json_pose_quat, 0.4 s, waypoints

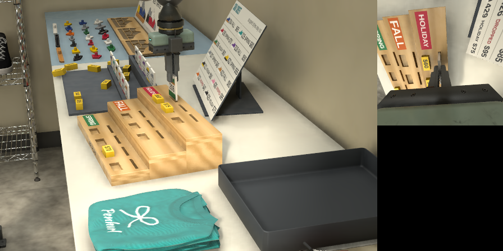R 714 -284 147, 0 0 -100, 99 12 0, 4. Base. Camera 402 -1855 612, 20 91 -35, 97 -23 -2
{"arm": {"position": [0.714, -0.284, 0.147], "rotation": [0.001, 0.665, 0.747, 0.000], "gripper": 0.004}, "base": [0.000, 0.000, 0.000]}

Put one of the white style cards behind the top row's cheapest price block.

{"arm": {"position": [0.714, -0.284, 0.130], "gripper": 0.000}}
